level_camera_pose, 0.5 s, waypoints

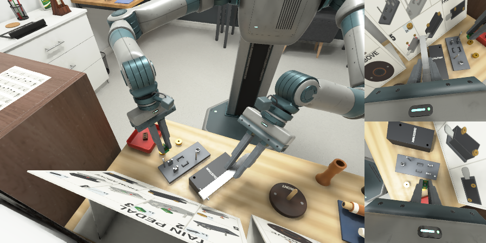R -75 519 374, 16 97 -17, -76 2 -64, 17. L 126 490 271, -51 78 -38, -59 0 81, 23. Base. Camera 590, -2 73 68, 100 3 0
R481630343516597483424502436017 L531622318449578462441500581023 B500500500

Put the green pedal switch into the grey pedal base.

R496636337523597501420519443000 L532623317449578462441500581000
